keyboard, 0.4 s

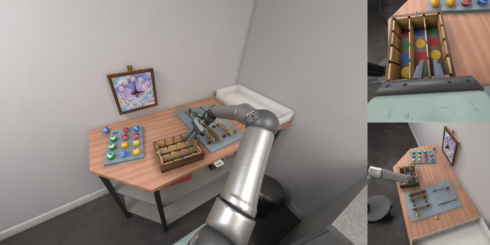R 30 621 632, -65 72 -23, -34 0 94, 22. Camera 704, 0 62 78, 100 0 0

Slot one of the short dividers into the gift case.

> d43 r19 w29 i1 e14 l6
